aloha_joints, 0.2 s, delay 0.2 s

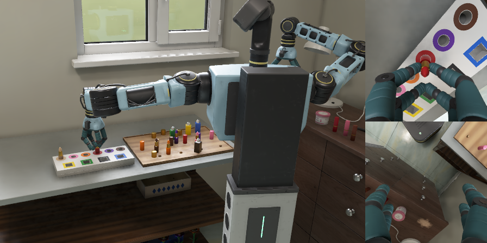R joints 120 58 -95 107 112 -105 -3, 422 -239 1121, 0 0 -100, 57 82 0, 112, tips 19 -66 131, 19 66 131, -19 66 131, -19 -66 131. L joints 108 106 -121 95 83 -77 51, 313 581 852, 0 0 -100, -51 -86 0, 8, tips 19 11 130, 19 -13 131, -19 -6 128, -19 4 128. Torso joints 685. Base. Camera -1201 407 1552, 92 -12 -36, -11 -99 3
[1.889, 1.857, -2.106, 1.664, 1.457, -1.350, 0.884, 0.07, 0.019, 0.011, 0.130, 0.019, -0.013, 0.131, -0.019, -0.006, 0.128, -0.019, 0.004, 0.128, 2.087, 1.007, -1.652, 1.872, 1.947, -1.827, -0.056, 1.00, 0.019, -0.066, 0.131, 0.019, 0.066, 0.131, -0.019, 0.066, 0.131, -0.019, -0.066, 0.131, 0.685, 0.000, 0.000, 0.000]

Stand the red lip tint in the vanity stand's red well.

[1.875, 1.843, -2.137, 1.648, 1.463, -1.303, 0.884, 0.00, 0.019, -0.007, 0.122, 0.019, 0.015, 0.115, -0.019, 0.013, 0.117, -0.019, -0.015, 0.116, 2.088, 1.007, -1.651, 1.872, 1.947, -1.828, -0.056, 1.00, 0.019, -0.066, 0.131, 0.019, 0.066, 0.131, -0.019, 0.066, 0.131, -0.019, -0.066, 0.131, 0.685, 0.000, 0.000, 0.000]
